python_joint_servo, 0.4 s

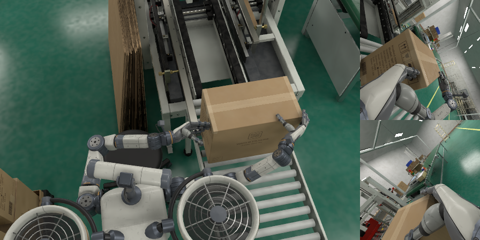R joints 7 62 81 70 -123 61 -130, 287 -748 981, 100 -3 -7, -3 -100 1, 96, tips 16 -13 123, 21 106 124, 4 109 125, -13 109 121, -28 106 101. L joints 87 -8 -79 98 37 -29 156, 272 -344 971, -48 -88 7, -84 48 27, 96, tips 15 12 123, 21 -106 124, 4 -104 126, -13 -107 122, -28 -104 102. Torso joints 326. Camera -412 -123 2335, 49 -8 -87, -18 -98 -1
right.servo_j([0.115, 1.081, 1.415, 1.225, -2.148, 1.065, -2.276])
right.gripper.move(0.096)
right.move_thumb(0.016, -0.013, 0.123)
right.move_index(0.021, 0.106, 0.124)
right.move_middle(0.004, 0.109, 0.125)
right.move_ring(-0.013, 0.109, 0.121)
right.move_little(-0.028, 0.106, 0.101)
left.servo_j([1.523, -0.141, -1.371, 1.713, 0.641, -0.509, 2.723])
left.gripper.move(0.096)
left.move_thumb(0.015, 0.012, 0.123)
left.move_index(0.021, -0.106, 0.124)
left.move_middle(0.004, -0.104, 0.126)
left.move_ring(-0.013, -0.107, 0.122)
left.move_little(-0.028, -0.104, 0.102)
torso.move(0.326)

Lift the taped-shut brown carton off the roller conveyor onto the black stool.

right.servo_j([0.040, 1.091, 1.686, 1.245, -2.134, 1.286, -2.352])
right.gripper.move(0.089)
right.move_thumb(0.011, -0.011, 0.123)
right.move_middle(0.004, 0.098, 0.126)
right.move_ring(-0.012, 0.095, 0.125)
right.move_little(-0.030, 0.095, 0.106)
left.servo_j([1.467, -0.188, -1.353, 1.815, 0.620, -0.521, 2.702])
left.move_middle(0.006, -0.115, 0.124)
torso.move(0.324)
